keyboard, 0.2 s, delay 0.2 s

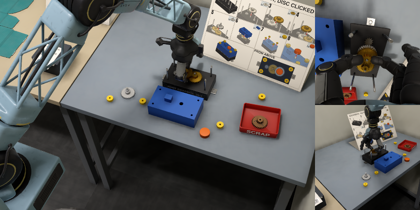R 26 1222 1049, 1 100 0, 32 0 95, 17, tips 0 -22 157, 30 95 176, 0 18 160, -30 100 175. Base. Camera 1291, -5 80 59, 100 6 0

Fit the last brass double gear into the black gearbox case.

> z4 thumb 0 -2 0 index 0 2 -1 middle 0 3 0 ring 0 2 -1
